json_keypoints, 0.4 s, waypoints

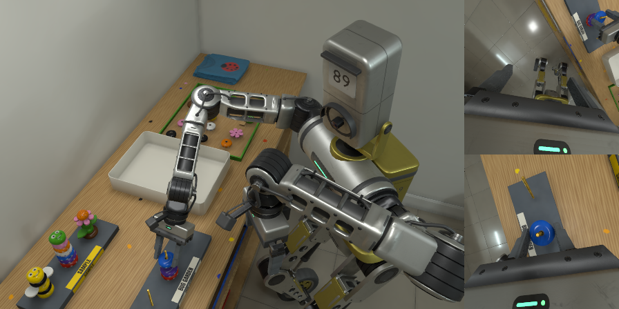R 539 -32 106, 35 35 -87, 70 -71 0, 48. L 358 186 400, 0 0 -100, 0 -100 0, 110. Base. Camera 563 589 1069, -24 -69 -69, -95 33 1
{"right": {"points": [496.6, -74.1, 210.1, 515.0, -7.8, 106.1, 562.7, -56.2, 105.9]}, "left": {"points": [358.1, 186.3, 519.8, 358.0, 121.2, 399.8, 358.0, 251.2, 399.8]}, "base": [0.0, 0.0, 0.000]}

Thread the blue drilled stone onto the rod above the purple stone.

{"right": {"points": [495.4, -74.7, 184.2, 516.7, -11.2, 80.2, 558.9, -53.9, 80.1]}, "left": {"points": [358.0, 186.3, 519.8, 358.0, 121.3, 399.8, 357.9, 251.3, 399.8]}, "base": [0.0, -0.1, 0.000]}
